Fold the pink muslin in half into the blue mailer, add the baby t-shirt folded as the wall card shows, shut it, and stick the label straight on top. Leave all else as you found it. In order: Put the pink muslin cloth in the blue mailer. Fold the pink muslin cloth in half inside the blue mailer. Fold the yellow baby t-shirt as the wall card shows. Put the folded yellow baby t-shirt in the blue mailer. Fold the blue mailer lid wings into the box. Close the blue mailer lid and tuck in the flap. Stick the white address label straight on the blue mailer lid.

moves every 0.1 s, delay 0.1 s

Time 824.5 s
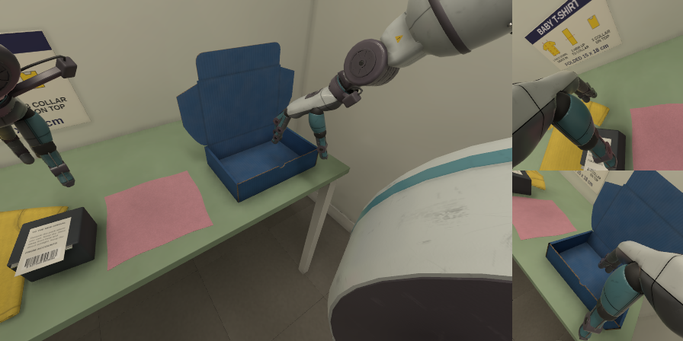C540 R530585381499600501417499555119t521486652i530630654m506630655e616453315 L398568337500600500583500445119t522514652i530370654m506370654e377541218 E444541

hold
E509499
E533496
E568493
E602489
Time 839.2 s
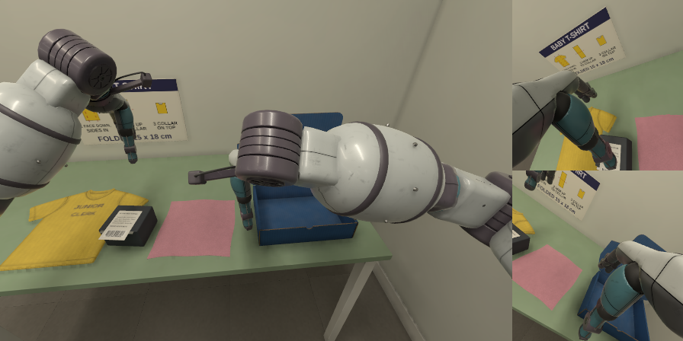C534 R494585350497599514483486597119t521486652i530630654m506630655e611569321 L414570385500600500547500412119t522514652i530370654m506370654e370582286 E495535

R495504508499500500500t500507501i500493501m500493500 L503508498500503500500t500493501i500507501m500507500
R492506513498500500500t500510501i500490501m500490500 L505513497500505500500t500490501i500510501m500510500
R490508517498500500500t500511500i500490500m500489500 L507518497500507500500t500489500i500510500m500511500
R489511520498500499500t500510500i500490500m500489500 L508522496500508500500t500490500i500510500m500511500
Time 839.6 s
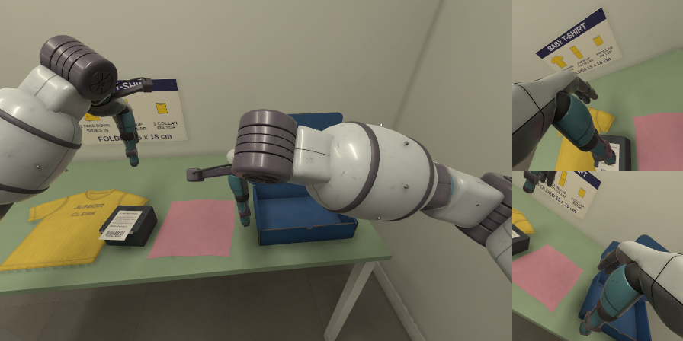C534 R491587354498599512482488598105t522495653i530620655m506622654e608570322 L416574384500600501542501409105t522505653i530380655m506379654e369585283 E495535

R488512521498500499500t500510500i500490500m500489500 L508524496500509500500t499490500i500510500m500511500
R488512521498501500500t500510500i500490500m500489500 L508524496500510500500t500490500i500510500m500511500
R488513520498501500500t500511500i500490500m500489500 L508524496500510499500t500489500i500510500m500511500
R489515519t500512500i500489500m500489500 L508524496500509499500t500489500i500511500m500511500
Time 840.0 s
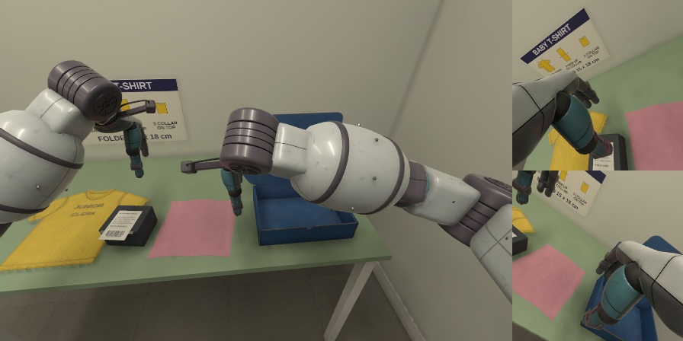C534 R487592362499600508483492598079t522508653i530607655m506607654e602573324 L420584383499600501530501405079t521492653i530393655m506393654e368590278 E495535

R490516518499500500500t500511500i500489500m500489500 L507525496499509499500t500489500i500511500m500511500
R491516517498500500500t500510500i500490500m500490500 L507524496500509500500t500490500i500511500m500510500
R491516516498500500500t500507500i500495500m500495500e490503503 L506524497500510500500t500492500i500505500m500505500
R491517514498500500500t500502500i500496500m500497500 L506525497500510500500t500498500i500503500m500503500
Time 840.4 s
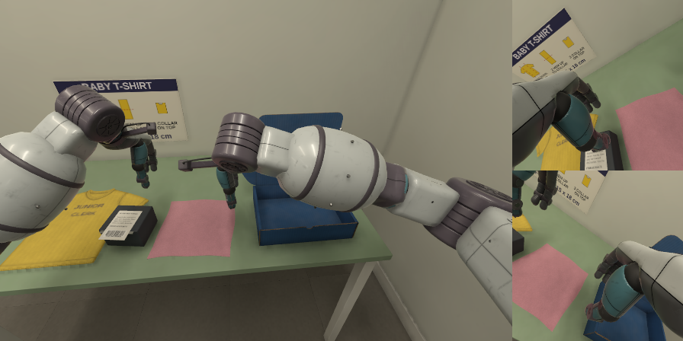C534 R482599369499600505483495598053t522521653i530594655m506594654e598575325 L423594381499600500517500401053t521479653i530406655m506406654e366595273 E495535

R493517514498501500500t500502500 L505525497500509499500t500498500i500501500e494507487
R494518512498501500500t500503499i500495499m500497499 L505525498500509499500t500497499i500505499m500502499
R494518511498500500500t499500500i500500499m500499500 L503524499500509499500t499500500i500501500m500501500
R495519510498500500500t500501500i500501500 L502524499500509500500t500499500
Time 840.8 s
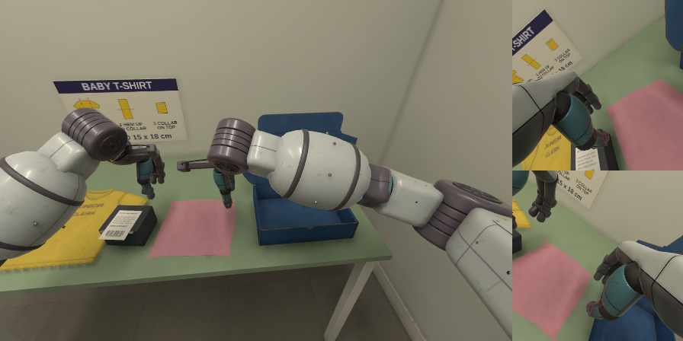C534 R480605374500600502484498599047t522524653i530591655m506592654e595577326 L425603380500600500505500400048t521476653i530409655m506408654e365597269 E495535

R497519509 L502524499500509500500t500501500
R498520507499500500500e498506498 L502525499
R498521507e498506498 L502525500500502500500
R497521506e498508498 L502524500
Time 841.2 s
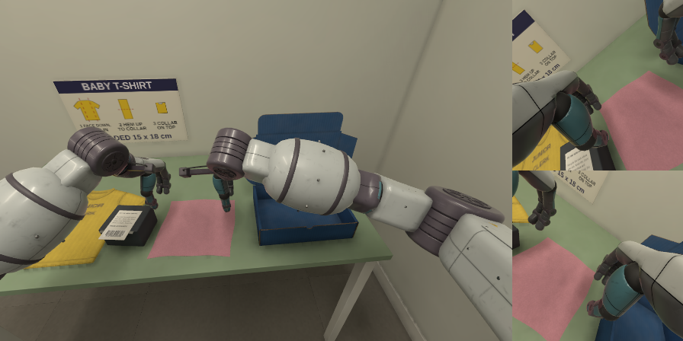C534 R478613378500600499484501599047t521524653i530592655m506592654e593580325 L426613380500600500493500400047t521476653i530409655m506408654e364600265 E495535

R498523505e498510497 L502525500
R498524505e498511496 L502525500500501499500
R498524505e498511496 L501525500
R498526504e498512496 L501525500
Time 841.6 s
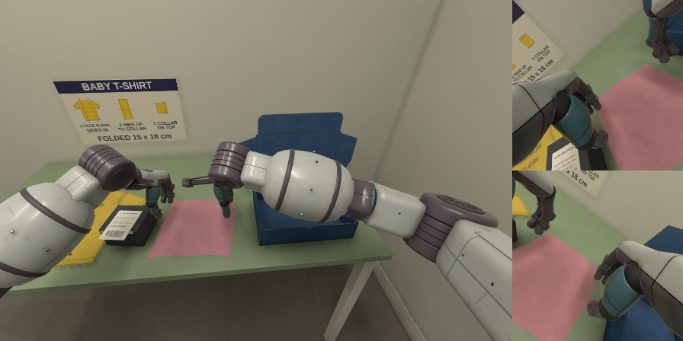C534 R477622380500600499484501599047t521525653i530592655m506592654e592584324 L427624380500600500493500400048t521476653i530409655m506408654e365604262 E495535

R499526504e499511496 L501525500
R499526503e499511495 L501523500
R500523502e500510495 L500520500
R500517501e500507496 L500516499
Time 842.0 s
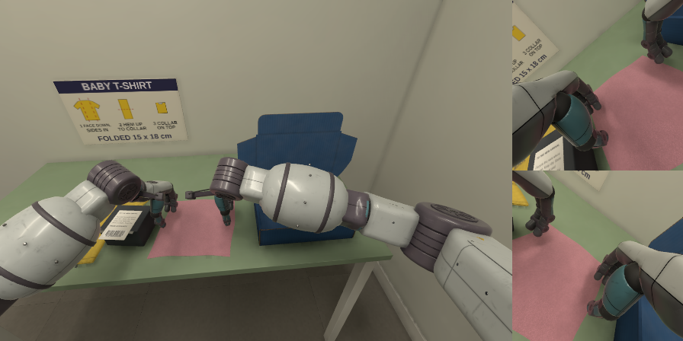C534 R476635382500600499484501599047t521525653i530592655m506592654e591589322 L427635380500600500492500400048t521476653i530409655m506408654e366608259 E495535

R501513500 L500512499500501500500
R500507500
L500502500
hold
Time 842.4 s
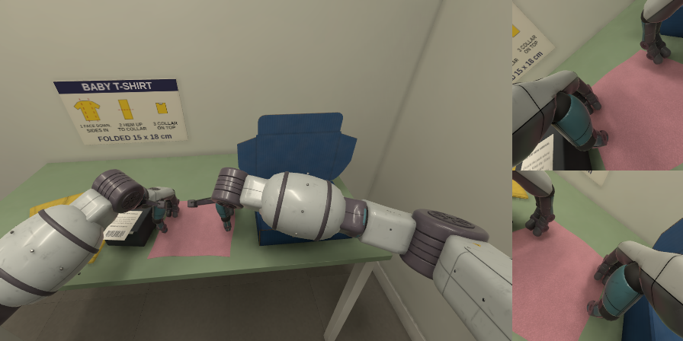C534 R476639382500600499484501599047t521525653i530592655m506592654e591591321 L427639380500600500491500400048t521476653i530409655m506408654e366609258 E495535

hold
R499501500 L499502500
R499504500 L499505501
R498506501 L498506502
R498505501501500500500 L499506502500499501500
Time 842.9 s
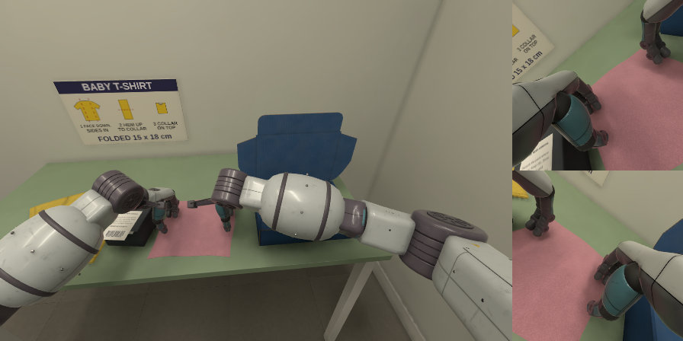C534 R476640382500600500484501599047t521525653i530592655m506592654e591592321 L427640381500600500491500400048t521476653i530409655m506408654e367609258 E495535

R498505501 L499505501
R499505500 L499505501
hold
hold
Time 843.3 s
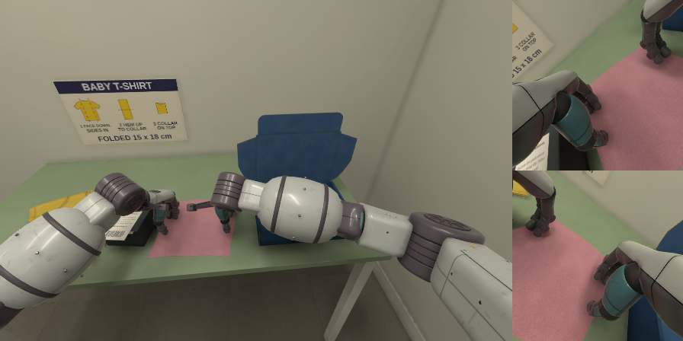C534 R475642383500600500484500599047t521525653i530592655m506592654e590593321 L426643381499600500492500400048t521476653i530409655m506408654e367610258 E495535

L500500500
hold
R500501500
R500502500 L500502500
R500503500 L500503500
R500503500 L500504500
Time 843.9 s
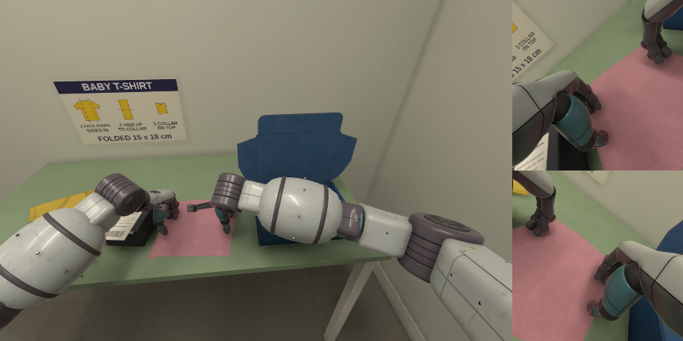C534 R475643383500600500484500599047t521525653i530592655m506592654e590593321 L426643381499600500492500400047t521476653i530409655m506408654e367610257 E495535

R500504501
R499504501
R500505501 L500504500i500499500
hold
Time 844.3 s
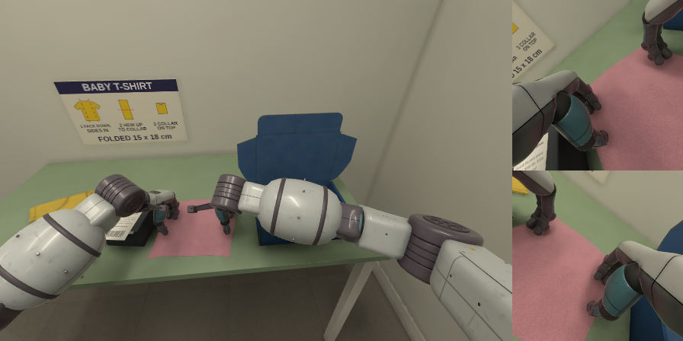C534 R475644383500600500484500599047t521524653i530592655m506591654e590594321 L426643382500600501492501400047t521476653i530409655m506408654e367610258 E495535

R500504500m500501500 L500505500
Li501499500
L500504500i501498500
R500504501t501500501
hold
Lm499499500
Lt500499501
